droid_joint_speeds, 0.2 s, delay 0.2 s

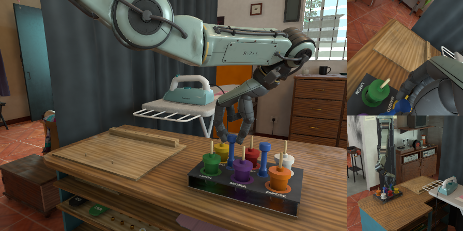R joints 9 47 42 32 -109 -120, 665 4 140, 1 2 -100, -44 90 1, 18, tips 20 36 149, 31 74 150, 7 73 150, -14 52 67. Torso joints 710. Base. Camera 251 -484 349, 42 87 -23, 90 -44 -1

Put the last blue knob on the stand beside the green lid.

[0.03, -0.03, -0.01, 0.06, 0.06, 0.04, 0.97, 0.000, 0.000, 0.000, 0.000, 0.000, 0.000, 0.000, 0.000, 0.000, 0.000, 0.000, 0.000, 0.000, 0.000, 0.000, 0.00]
